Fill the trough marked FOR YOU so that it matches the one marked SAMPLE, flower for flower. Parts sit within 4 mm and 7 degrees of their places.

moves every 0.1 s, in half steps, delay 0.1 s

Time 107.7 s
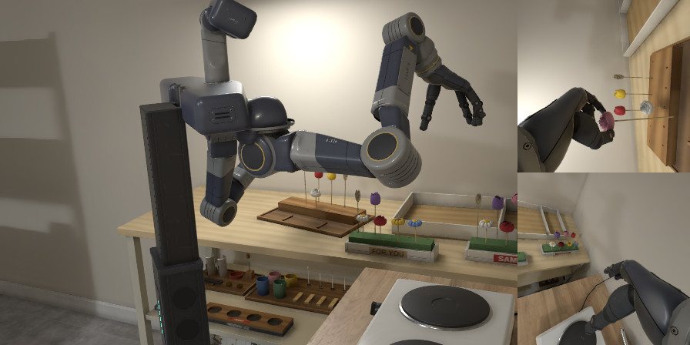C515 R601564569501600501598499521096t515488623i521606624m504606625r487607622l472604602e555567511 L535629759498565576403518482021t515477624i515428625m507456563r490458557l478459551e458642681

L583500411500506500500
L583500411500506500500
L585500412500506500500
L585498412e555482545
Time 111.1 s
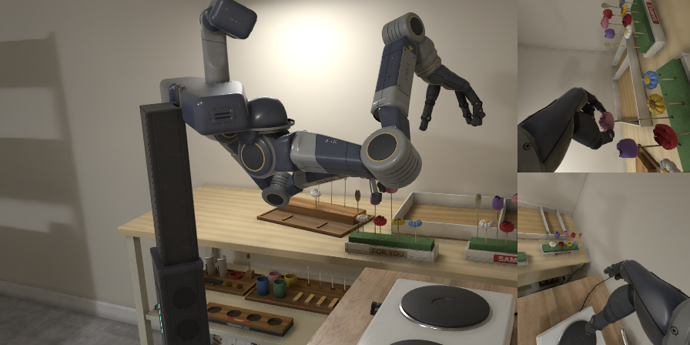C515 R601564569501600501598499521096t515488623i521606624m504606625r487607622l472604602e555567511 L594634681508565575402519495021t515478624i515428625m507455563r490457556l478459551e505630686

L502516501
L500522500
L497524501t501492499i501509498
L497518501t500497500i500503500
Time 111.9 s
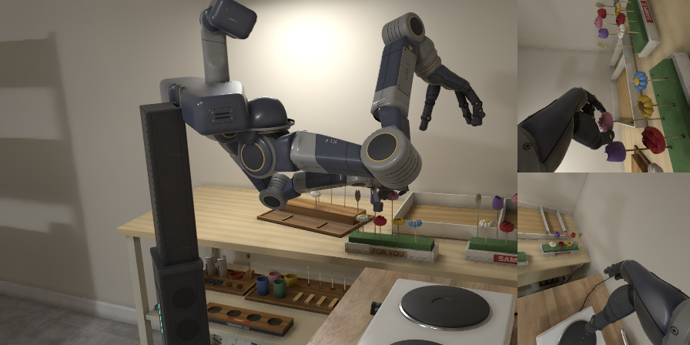C515 R601564569501600501598499521096t515488623i521606624m504606625r487607622l472604602e555567511 L595640681509564576402519495024t514479624i515427626m507455563r490457556l478459551e503631685

Lt501506500i500494500m500501505r500502504l500501502
Lm500502507r500501504l501502505
Lm500502507r500502507l500501504
L498496499m500500506
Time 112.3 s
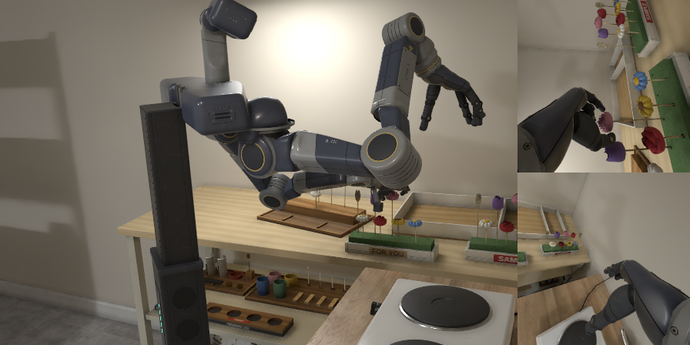C515 R601564569501600501598499521096t515488623i521606624m504606625r487607622l472604602e555567511 L595640681509564576402519495032t515485625i515421626m507456567r490459559l478460553e503631685

L495480488m500500505r500501505l500500502
L493464477t500496500i500504500l501501504e523486499
L487460483t500495500l501501503e520486502
L480462504498496499500t500497500i500503500r500500501l501500502
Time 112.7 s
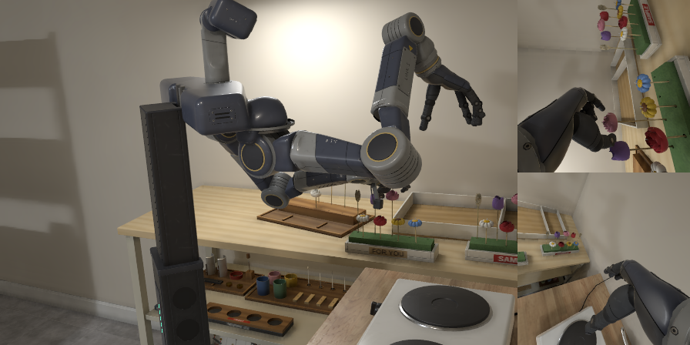C515 R601564569501600501598499521096t515488623i521606624m504606625r487607622l472604602e555567511 L594636678509564576402519495032t515485625i515421626m507457574r490460565l478461557e506630685

L465472550498490499500t500497500i500504500
L450484589497488501500t500500499i500501500l500500501
L445492606496488501500t500501500
L443492610496486501500t500501500e441516527
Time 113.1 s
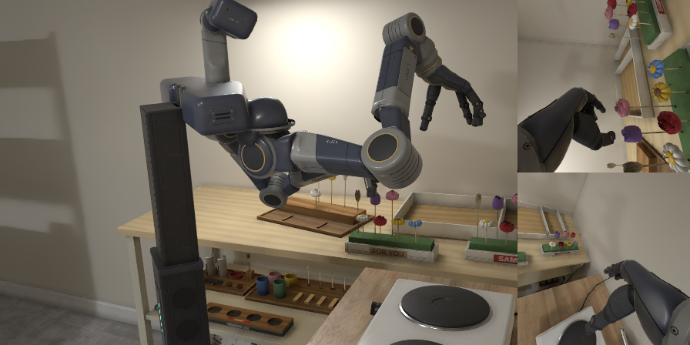C515 R601564569500600501598499521096t515488623i521606624m504606625r487607622l472604602e555567511 L587630687504565576402519489025t515481624i515425626m507457574r490460566l479461559e501631688

L444492608496486501500e444512524
L445494606496486501500e445514514
L445496606496486501500e447512508
L444498608497486501500e453508508
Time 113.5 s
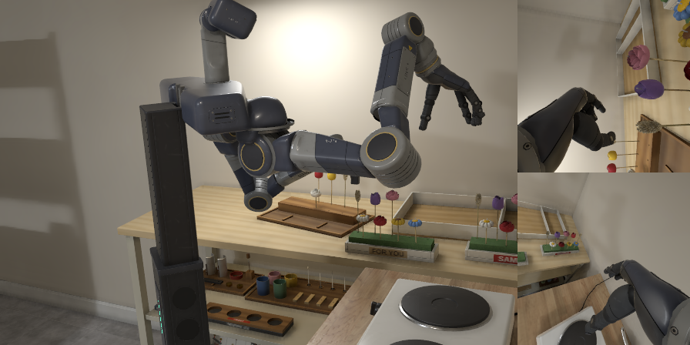C515 R601564569501600501598499521096t515488623i521606624m504606625r487607622l472604602e555567511 L575629711496568573404518479027t515482624i515425626m507457574r490460566l479461560e488635692

L442500607497486501500e457506509
L442498607496486501500
L444498608496488501500
L444498608496488499500
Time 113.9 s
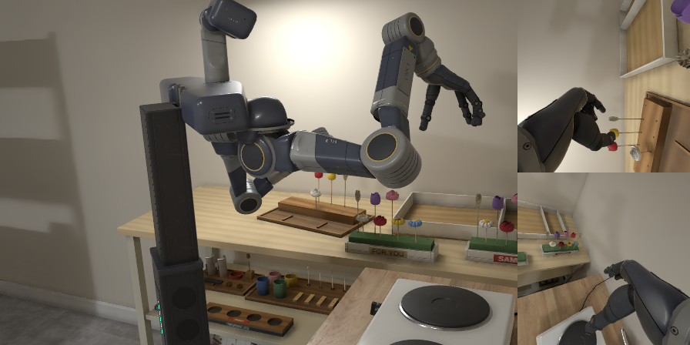C515 R601564569501600501598499521096t515488623i521606624m504606625r487607622l472604602e555567511 L562629735488570570407516468027t515482624i515425626m507457574r490460566l479461560e478637694

L445498606496486499500
L445500606497486501500e481486527
L454508603497488501500e485482533
L468518599498490499500
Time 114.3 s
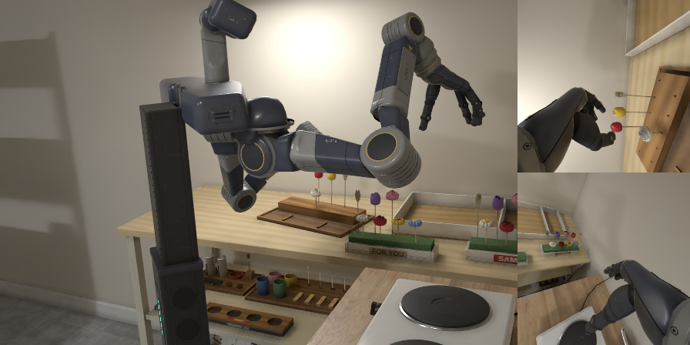C515 R601564569501600501598499521096t515488623i521606624m504606625r487607622l472604602e555567511 L550629759481572566410515458027t515482624i515425626m507457574r490460566l479461560e472635698

L491530587498494499500
L508540572498496499500
L518536550
L518528529
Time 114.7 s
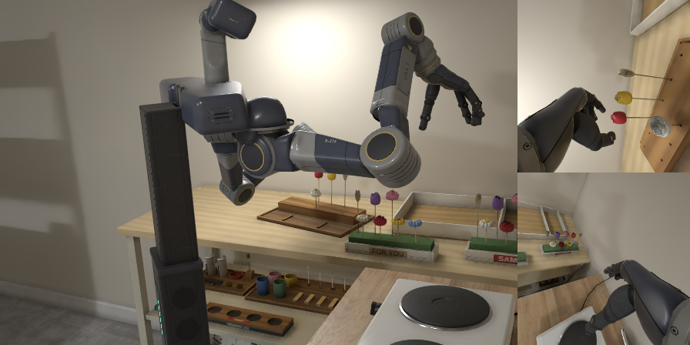C515 R601564569501600501598499521096t515488623i521606624m504606625r487607622l472604602e555567511 L547636779477574563413513452027t515482624i515425626m507457574r490460566l479461560e472631704

L509514511
hold
hold
L499500497
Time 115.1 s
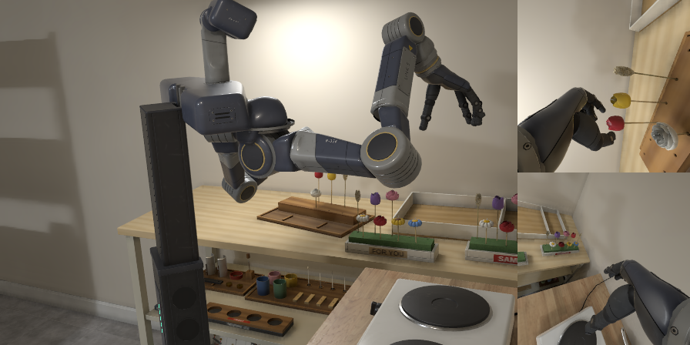C515 R601564569501600501598499521096t515488623i521606624m504606625r487607622l472604602e555567511 L550640784477574563413514452027t515482624i515425626m507457574r490460566l479461560e474630705

hold
L499510504
L495520509
L493522510
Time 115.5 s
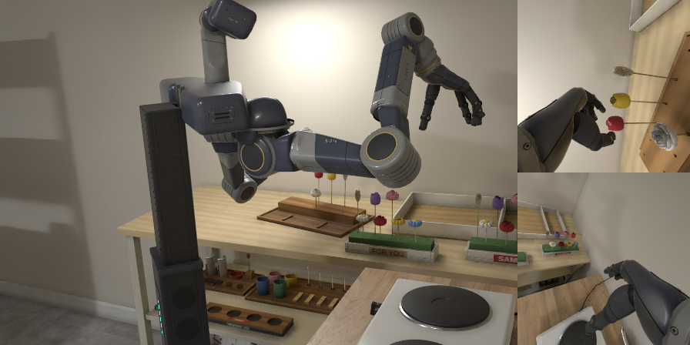C515 R601564569501600501598499521096t515488623i521606624m504606625r487607622l472604602e555567511 L550640784477574564413514453027t515482624i515425626m507457574r490460566l479461560e474631705

L495518509
L495516509
L496512507
L495506503
